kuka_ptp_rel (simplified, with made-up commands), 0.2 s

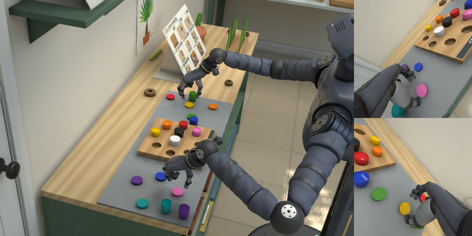R joints 51 44 -42 90 55 -70 11, 633 -258 70, 0 0 -100, 94 34 0, 49, tips 15 15 125, 24 79 125, 6 79 125, -10 40 66, -22 39 60. L joints 32 64 -32 111 63 -64 14, 526 316 69, 0 0 -100, -94 35 0, 50, tips 15 -14 125, 24 -79 125, 6 -79 126, -10 -40 66, -22 -39 59. Torso joints 632. Base. Camera 277 1460 1111, 19 -81 -55, -96 -27 7

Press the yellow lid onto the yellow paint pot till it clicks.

R: PTP_REL {A1 -0.12, A2 0.21, A3 0.10, A4 0.01, A5 0.16, A6 0.11, A7 -0.18}
R: GRIP(49.2)
L: GRIP(49.8)
